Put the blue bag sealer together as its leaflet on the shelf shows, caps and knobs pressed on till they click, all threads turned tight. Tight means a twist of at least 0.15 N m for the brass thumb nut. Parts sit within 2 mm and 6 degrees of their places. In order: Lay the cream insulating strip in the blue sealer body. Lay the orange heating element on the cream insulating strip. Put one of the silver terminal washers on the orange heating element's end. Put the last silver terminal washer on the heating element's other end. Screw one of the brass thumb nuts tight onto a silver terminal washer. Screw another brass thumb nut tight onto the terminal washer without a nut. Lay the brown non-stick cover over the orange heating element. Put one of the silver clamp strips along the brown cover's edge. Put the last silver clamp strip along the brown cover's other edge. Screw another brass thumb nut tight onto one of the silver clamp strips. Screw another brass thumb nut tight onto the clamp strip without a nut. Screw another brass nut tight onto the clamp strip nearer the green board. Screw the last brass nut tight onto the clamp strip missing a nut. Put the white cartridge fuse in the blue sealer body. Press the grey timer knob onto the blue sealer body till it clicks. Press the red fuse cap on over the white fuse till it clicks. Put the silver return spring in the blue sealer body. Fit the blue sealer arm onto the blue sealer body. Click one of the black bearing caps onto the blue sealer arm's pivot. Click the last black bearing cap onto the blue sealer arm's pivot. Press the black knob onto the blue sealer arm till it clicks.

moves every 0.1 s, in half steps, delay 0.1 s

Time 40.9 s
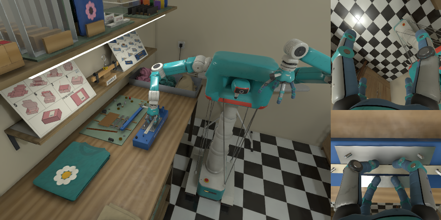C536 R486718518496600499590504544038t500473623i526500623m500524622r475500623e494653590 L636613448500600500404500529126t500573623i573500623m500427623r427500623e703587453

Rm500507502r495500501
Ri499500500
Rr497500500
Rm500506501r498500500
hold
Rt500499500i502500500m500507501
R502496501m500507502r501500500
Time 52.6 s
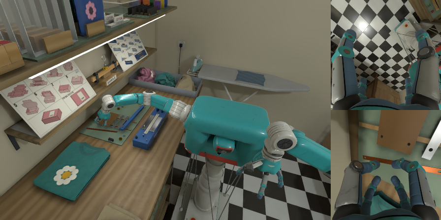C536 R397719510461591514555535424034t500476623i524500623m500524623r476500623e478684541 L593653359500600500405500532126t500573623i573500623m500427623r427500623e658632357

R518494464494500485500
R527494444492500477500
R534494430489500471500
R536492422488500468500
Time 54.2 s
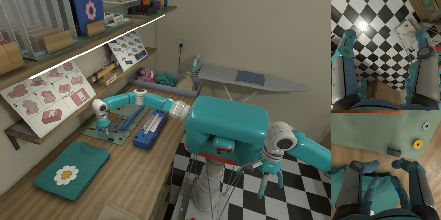C536 R412716480502600500562499422034t500476623i524500623m500524623r476500623e465674529 L593653359500600500405500532126t500573623i573500623m500427623r427500623e658632357

B483500500
B468500500
B459500501
B458500501
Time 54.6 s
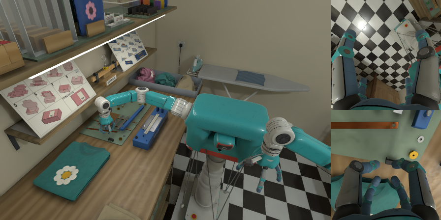C536 R416716490502600500562499422034t500476623i524500623m500524623r476500623e467674536 L596653368500600500405500533126t500573623i573500623m500427623r427500623e660632364

B465500501
B480500501
hold
hold
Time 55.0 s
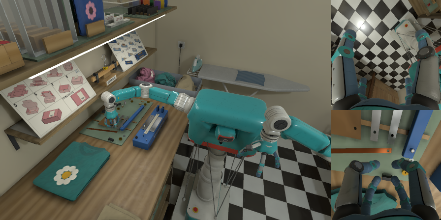C536 R420716502501600499562499422034t500476623i524500623m500524623r476500623e472674550 L600653380500600500405500533126t500573623i573500623m500427623r427500623e665632377

hold
hold
hold
hold
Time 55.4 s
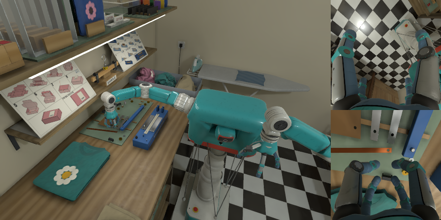C536 R420716501501600500562499422034t500476623i524500623m500524623r476500623e472674550 L600653380500600500405500532126t500573623i573500623m500427623r427500623e665632378

hold
hold
R498500504
R485508506
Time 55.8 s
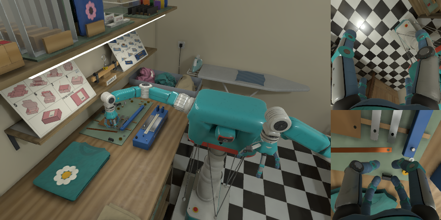C536 R420716501502600500562499422034t500476623i524500623m500524623r476500623e472674550 L600653380500600500405500532126t500573623i573500623m500427623r427500623e665632378

R469514510503500504500
R455510516505498516500
R448502519508498527500
R445498520512500532500
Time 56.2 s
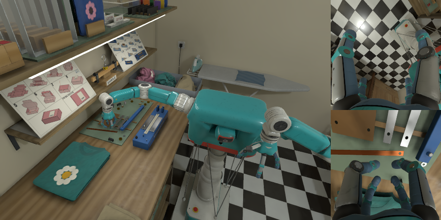C536 R411719503494600502563506422034t500476623i524500623m500524623r476500623e471674548 L600653379500600500405500532126t500573623i573500623m500427623r427500623e665632378

R444498519512500532500
R449498518510500528500
R460498514507500524500
R473498512505500519500
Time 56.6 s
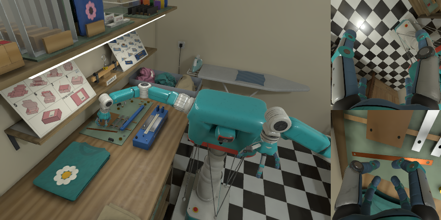C536 R399719507472595510559525423034t500476623i524500623m500524623r476500623e471673548 L600653379500600500405500532126t500573623i573500623m500427623r427500623e665632378

R484498509505500512500
R491498504
hold
hold
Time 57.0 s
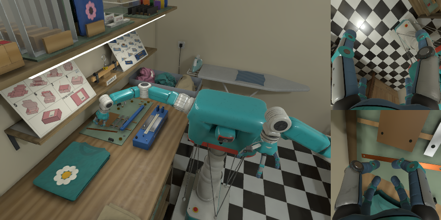C536 R396719509465593512557532424034t500476623i524500623m500524623r476500623e471673548 L600653379500600500405500532126t500573623i573500623m500427623r427500623e665632378

hold
hold
hold
R501496503
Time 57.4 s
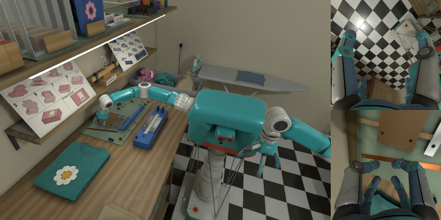C536 R396719509465593512557532424034t500476623i524500623m500524623r476500623e471673548 L600653379500600500405500532126t500573623i573500623m500427623r427500623e665632378

hold
R501498503
hold
R502498501
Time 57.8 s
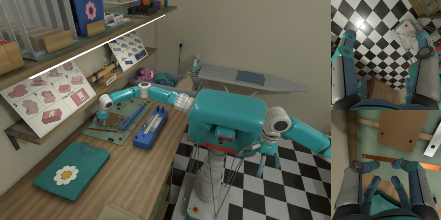C536 R396718509465593512557532424034t500476623i524500623m500524623r476500623e471673549 L600653379500600500405500532126t500573623i573500623m500427623r427500623e665632378

R502498501
R502502501
R500508500499500497500
R500512500497500496500
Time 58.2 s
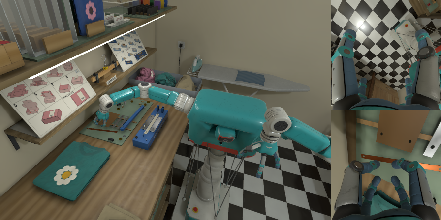C536 R396719509465593512557531424034t500476623i524500623m500524623r476500623e471673549 L600653379500600500405500532126t500573623i573500623m500427623r427500623e665632378

R500516500497500494500
R502530501494500485500
R500540500491500479500
R499536502490500472500
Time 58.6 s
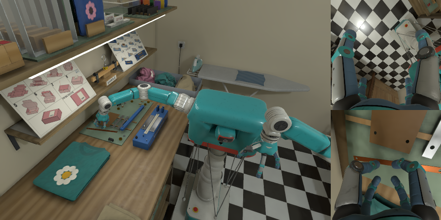C536 R396725509473596509559524423034t500476623i524500623m500524623r476500623e470674547 L600653379500600500405500532126t500573623i573500623m500427623r427500623e665632378

R499522502491500467500
R500510500490500469500
R500504500491500475500
R499508502495500484500
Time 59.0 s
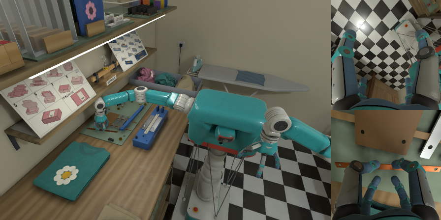C536 R396730509496600502562504422034t500476623i524500623m500524623r476500623e465676539 L600653379500600500405500532126t500573623i573500623m500427623r427500623e665632378

R499514502498500492500
R502510501
hold
hold
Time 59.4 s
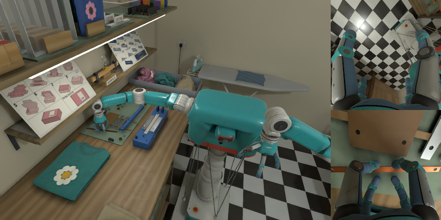C536 R396732509502600500563499422034t500476623i524500623m500524623r476500623e463677535 L600653379500600500405500532126t500573623i573500623m500427623r427500623e665632378

hold
R500502500
R498504499
R498504499
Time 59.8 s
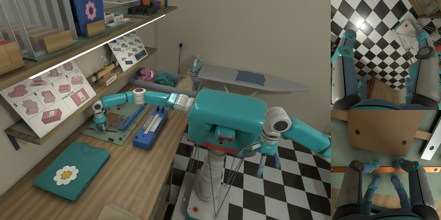C536 R396732508501600500563499422034t500476623i524500623m500524623r476500623e463677535 L600653379500600500405500532126t500573623i573500623m500427623r427500623e665632378

R500504500
R501506503
R501498503
Rm500501500
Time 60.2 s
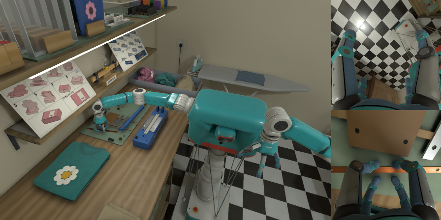C536 R396733508501600500563499422034t500476623i524500623m500524623r476500623e463677535 L600653379500600500405500532126t500573623i573500623m500427623r427500623e665632378

hold
hold
hold
hold
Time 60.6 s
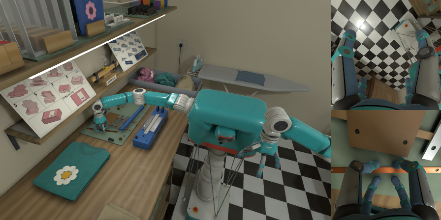C536 R396733508501600500563499422035t500476623i524500623m500524623r476500623e463677535 L600653379500600500405500532126t500573623i573500623m500427623r427500623e665632378

Rt500505500i495500500m500495500r505500500
hold
R501498503t500505500i495500500m500495500r505500500
Rt500505500i495500500m500494500r506500500
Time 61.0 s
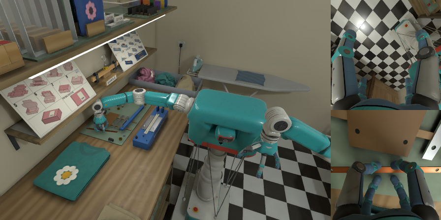C536 R396733508501600500563499422027t500480623i520500623m500521623r479500623e463677535 L600653379500600500405500532126t500573623i573500623m500427623r427500623e665632378

Rt500505500i495500500m500494500r506500500
Rt500505500i495500500m500494500r506500500
Rt500505500i494500500m500494500r506500500
Rt500505500i494500500m500494500r507500500
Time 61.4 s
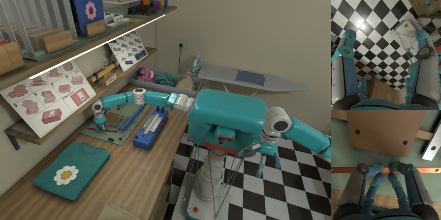C536 R396733508501600500563499422016t500486623i515500624m500515624r484500624e463677535 L600653379500600500405500532126t500573623i573500623m500427623r427500623e665632378

Rt500505500i499500499m500499499r507500499
Rt500502499i496500498m500496498r503500498
Rt500506497i490500495m500490495r510500495
Rt500510494i484500492m500483492r516500491
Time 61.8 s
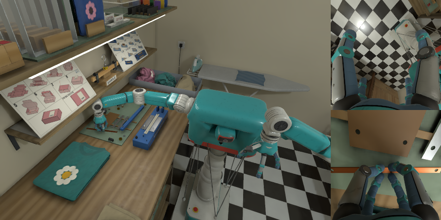C536 R396733508501600500563499422014t500487624i515500624m500515624r486500625e463677535 L600653379500600500405500532126t500573623i573500623m500427623r427500623e665632378

Rt500513493i480500489m500480489r520500489
hold
hold
hold
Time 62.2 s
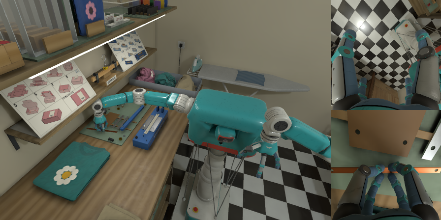C536 R396733508501600500563499422014t500487624i515500624m500514624r486500624e463677535 L600653379500600500405500532126t500573623i573500623m500427623r427500623e665632378

R501490503493500501500
R501480503485500503500
R501478503475500504500
R501484503469500503500
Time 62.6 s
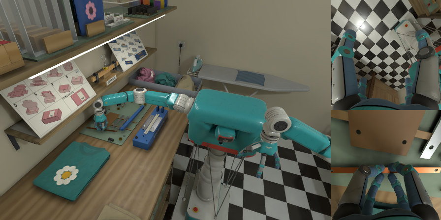C536 R396730508500600492563493422014t500487624i515500624m500514624r486500624e464677537 L600653379500600500405500532126t500573623i573500623m500427623r427500623e665632378

R500488504466502504500
R500488504466502504500
R501488503466500504500
R501488503465500506500
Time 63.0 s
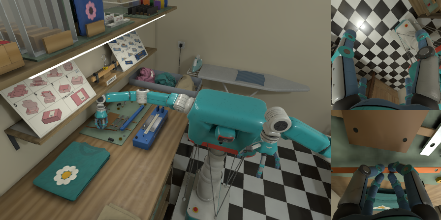C536 R396728508498594467562475426014t500487624i515500624m500514624r486500624e468681542 L600653379500600500405500532126t500573623i573500623m500427623r427500623e665632378

R500490504465500506500
R500490504466500504500
R501484503469500503500
R505476498473500503500
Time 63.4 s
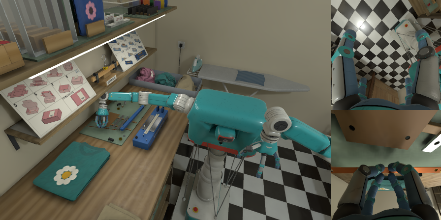C536 R396725509495582443564459435014t500487624i515500624m500514624r486500624e471686545 L600653380500600500405500532126t500573623i573500623m500427623r427500623e665632378

R523470483483500502500
R545468468e534524533
R565478453
R574490445
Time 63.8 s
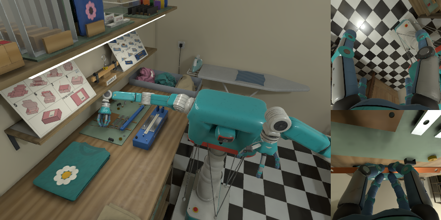C536 R403719503493576435564453439014t500487624i515500624m500514624r486500624e476690550 L600653379500600500405500532126t500573623i573500623m500427623r427500623e665632378

R566496452505500498500
R553494463513500498500
R534492475523500496500
R520490488530500496500
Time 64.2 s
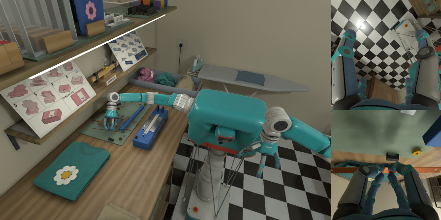C536 R416719494494580441563457436014t500487624i515500624m500514624r486500624e483693556 L600653380500600500405500532126t500573623i573500623m500427623r427500623e665632378

R513488493534498496500
R511488492537498495500
R512490491537498495500
R513490493537500495500
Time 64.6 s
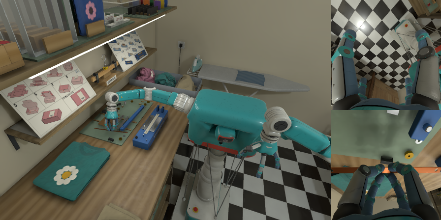C536 R419717492497593465563474427014t500487624i515500624m500514624r486500624e479683556 L600653380500600500405500532126t500573623i573500623m500427623r427500623e665632378

R513490493537500495500
R513490493534500496500
R510490494530500496500
R507492495524500497500
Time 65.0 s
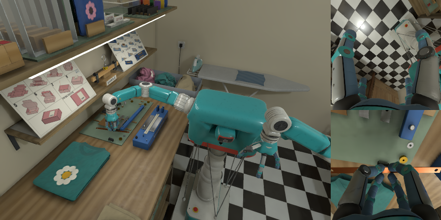C536 R422716492500600491562493422014t500487624i515500624m500514624r486500624e472672550 L600653379500600500405500532126t500573623i573500623m500427623r427500623e665632378

R505494498514500499500
hold
hold
hold
R516490488
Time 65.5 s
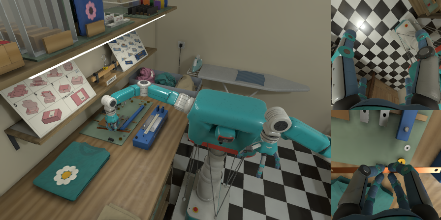C536 R423716491501600500562499422014t500487624i515500624m500514624r486500624e469668547 L600653380500600500405500532126t500573623i573500623m500427623r427500623e665632378

R533480473
R551470457500494500500
R565466445500486500500
R571474441500460500500
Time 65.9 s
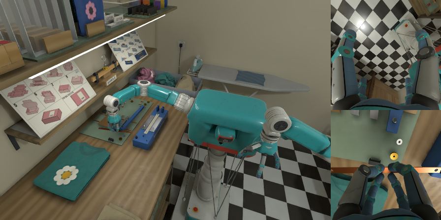C536 R430712486501600500564500423014t500487624i515500624m500514624r486500624e469667546 L600653379500600500405500532126t500573623i573500623m500427623r427500623e665632378

R571484441498432499500
R569492445499418497500
R567496445500412500500
R565498445498412499500
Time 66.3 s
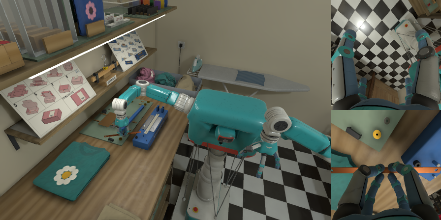C536 R445708473501600501591499458013t500487624i515500624m500514624r486500624e466665542 L600653379500600500405500532126t500573623i573500623m500427623r427500623e665632378

R563498448498414499500
R556498456498424499500
R548498463500436500500
R533496473500454500500
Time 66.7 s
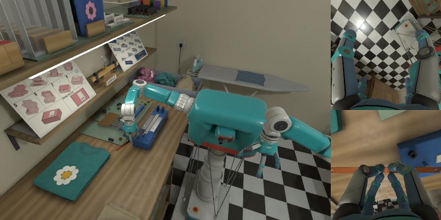C536 R459709462501600501598499520013t500487624i515500624m500514624r486500624e463660535 L600653379500600500405500532126t500573623i573500623m500427623r427500623e665632378

R521496482498470499500
R510498494498486499500
R503498499
hold
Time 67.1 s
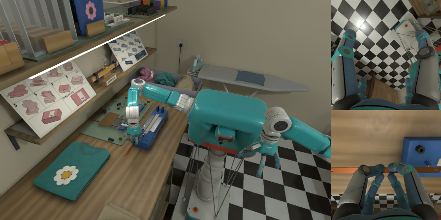C536 R464709458501600501590499544013t500487624i515500624m500514624r486500624e461657530 L600653379500600500405500532126t500573623i573500623m500427623r427500623e665632378

hold
R501498503500500500500
hold
B493500500
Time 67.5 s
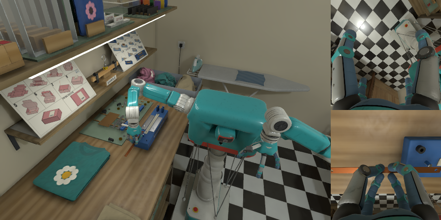C536 R464709458501600501590499544013t500487624i515500624m500514624r486500624e461657530 L600653379500600500405500532126t500573623i573500623m500427623r427500623e665632378

R500496500 B482500500
B470500500
B460500501
B451500501
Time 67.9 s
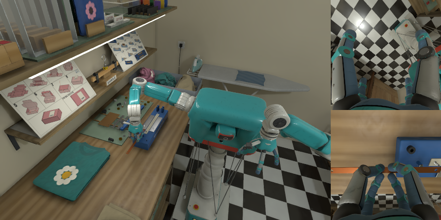C536 R467709465501600501590499544013t500487624i515500624m500514624r486500624e464657538 L602653386500600500405500533126t500573623i573500623m500427623r427500623e667632385

B443500502
B439500502
B438500502
B439499502
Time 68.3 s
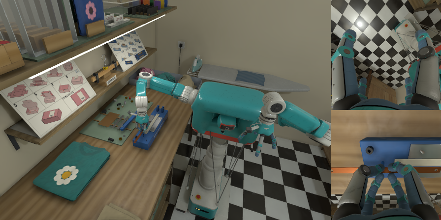C536 R474709488501600501590499544013t500487624i515500624m500514624r486500624e472657561 L610653409500600500405500533126t500573623i573500623m500427623r427500623e675632408

B444499502
B451500501
B459500500
B470500500
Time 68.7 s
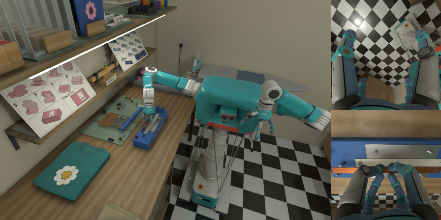C536 R482708509501600501590499545013t500487624i515500624m500514624r486500624e479657583 L617653431500600500405500532126t500573623i573500623m500427623r427500623e683632431

B484500500
hold
hold
hold
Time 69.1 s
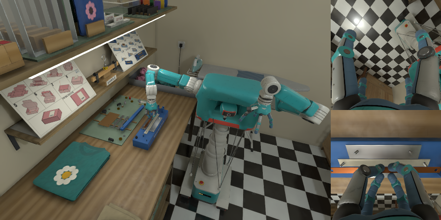C536 R485708519501600500590499545013t500487624i515500624m500514624r486500624e482657591 L621653441500600500405500532126t500573623i573500623m500427623r427500623e686632439

hold
hold
hold
hold
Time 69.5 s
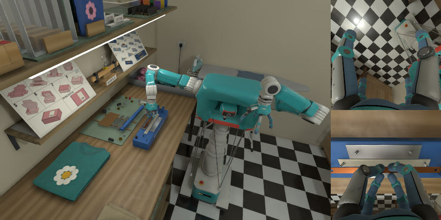C536 R485708519501600501590499545013t500487624i515500624m500514624r486500624e482657591 L621653441500600500405500532126t500573623i573500623m500427623r427500623e686632439

hold
R508508498503500506500
R515520494507498513500
R512520495506498510500
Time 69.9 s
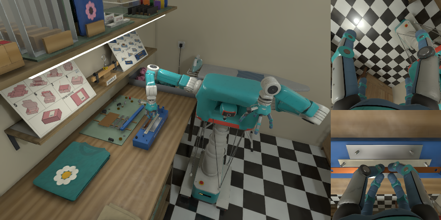C536 R485709518499600502590500544013t500487624i515500624m500514624r486500624e482656590 L621653440500600500405500532126t500573623i573500623m500427623r427500623e686632439

R505516498
hold
R501500503
hold
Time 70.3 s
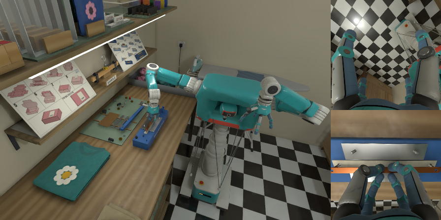C536 R487713518494600504589503545013t500487624i515500624m500514624r486500624e481653587 L621653440500600500405500532126t500573623i573500623m500427623r427500623e686632439

hold
hold
R499498502499500497500
R499500502498500495500
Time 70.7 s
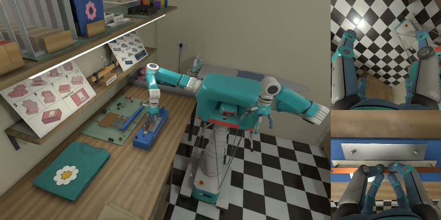C536 R487713518495600504589503545013t500487624i515500624m500514624r486500624e481653587 L621653440500600500405500532126t500573623i573500623m500427623r427500623e686632439

R499500502498500495500
R499500502498502495500
R499502502498502495500
R499504502497500496500
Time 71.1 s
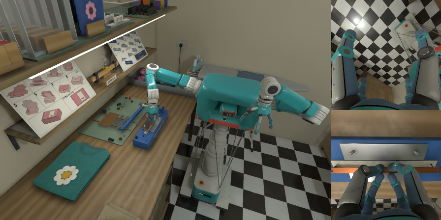C536 R487714518499600503589500545013t500487624i515500624m500514624r486500624e481654588 L621653440500600500405500532126t500573623i573500623m500427623r427500623e686632439

R499506502
R501506503
R502508501
R502508501
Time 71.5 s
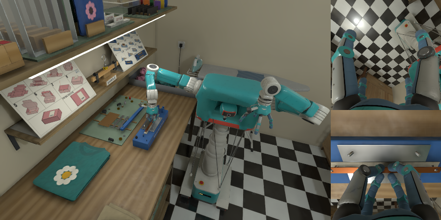C536 R486716518500600502589499545013t500487624i515500624m500514624r486500624e481655589 L621653440500600500405500532126t500573623i573500623m500427623r427500623e686632439

R499508502
R499508502
R500508500
R502506501
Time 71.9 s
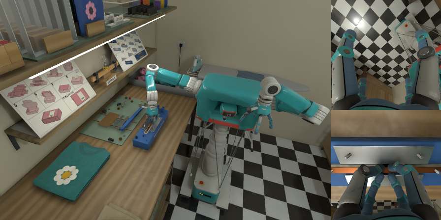C536 R486718518500600502589499545014t500487624i515500624m500514624r486500624e481655589 L621653440500600500405500532126t500573623i573500623m500427623r427500623e686632439

R501498503
hold
hold
hold
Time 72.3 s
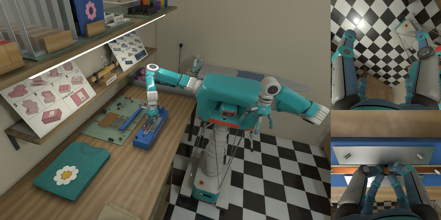C536 R486718518500600502589499545014t500487624i515500624m500514624r486500624e481655589 L621653440500600500405500532126t500573623i573500623m500427623r427500623e686632439

hold
hold
Rt500512493r519500489
Rt500507495i487500492m500487492r513500492
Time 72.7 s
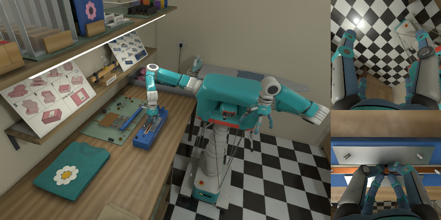C536 R487718518500600502589499545014t500487624i515500624m500514624r486500624e481655589 L621653440500600500405500532126t500573623i573500623m500427623r427500623e686632439

Rt500498498i499500497m500499497r501500497
Rt500491500i507500499m500507499r493500499
Rt500490500i508500499m500509499r491500499
Rt500490501i508500501
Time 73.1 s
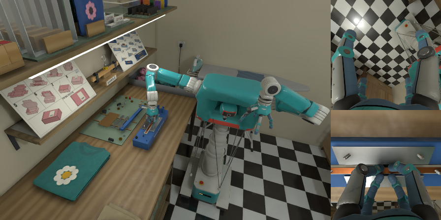C536 R486718518500600502589499545017t500485622i516500622m500515623r485500623e481655589 L621653440500600500405500532126t500573623i573500623m500427623r427500623e686632439

Rt500493501i504500501
Rm500501501
Rt500497500
Rr500500501
hold
Rt500504499i494500498m500494498r505500499
